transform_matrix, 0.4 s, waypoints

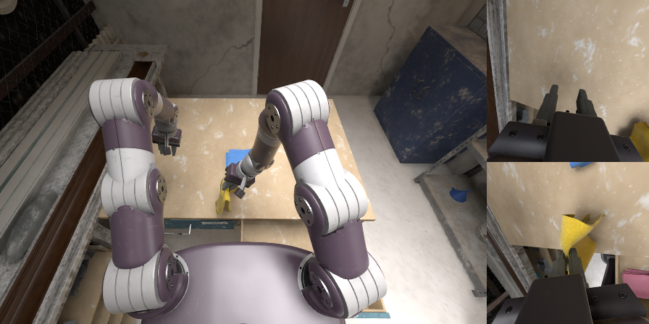R 386 61 955, 2 51 -86, -4 -86 -51, 9. L 530 301 990, 6 26 -96, 1 -97 -26, 35. Base. Head 0 55. Camera 15 1 1650, 57 0 -82, 0 -100 0
right matrix: 0.999 -0.039 0.020 0.386 -0.044 -0.859 0.510 0.061 -0.002 -0.511 -0.860 0.955; gripper: 0.009
left matrix: 0.998 0.007 0.059 0.530 -0.008 -0.965 0.262 0.301 0.059 -0.262 -0.963 0.990; gripper: 0.035
base: 0.000 0.000 0.000
head: -0.001 0.961

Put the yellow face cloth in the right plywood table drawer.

right matrix: 0.999 -0.031 0.013 0.381 -0.033 -0.857 0.514 0.057 -0.004 -0.514 -0.858 0.957; gripper: 0.005
left matrix: 0.998 0.008 0.061 0.530 -0.009 -0.965 0.263 0.301 0.061 -0.263 -0.963 0.990
head: -0.003 0.961
